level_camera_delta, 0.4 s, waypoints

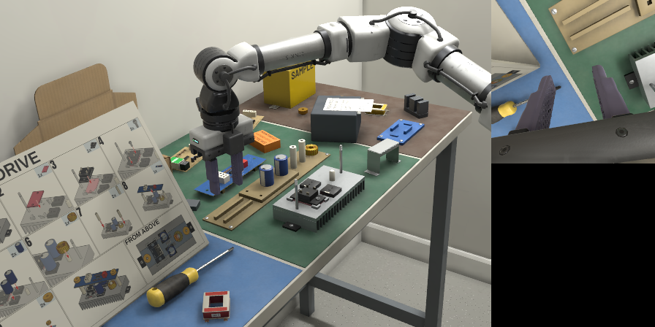R -79 591 1069, -1 100 0, 79 0 62, 42. Base. Camera 697, -3 46 89, 100 7 0

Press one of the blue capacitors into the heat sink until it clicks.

R573532647501473499497
